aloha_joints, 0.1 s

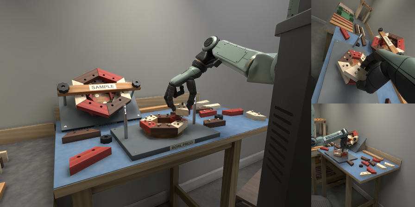R joints -26 -6 115 35 -94 -64, 341 267 115, 0 1 -100, -13 99 1, 38, tips 19 28 149, 31 85 150, 8 86 149, -13 52 67. Torso joints 765. Base. Camera -355 251 281, 96 17 -22, 17 -99 -1
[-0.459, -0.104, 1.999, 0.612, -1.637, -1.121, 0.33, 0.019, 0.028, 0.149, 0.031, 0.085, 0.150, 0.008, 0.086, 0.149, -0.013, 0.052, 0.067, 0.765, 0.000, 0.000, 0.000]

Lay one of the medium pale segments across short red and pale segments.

[-0.450, -0.145, 2.017, 0.613, -1.630, -1.138, 0.20, 0.023, 0.068, 0.134, 0.029, 0.064, 0.144, 0.007, 0.066, 0.142, -0.013, 0.052, 0.067, 0.765, 0.000, 0.000, 0.000]
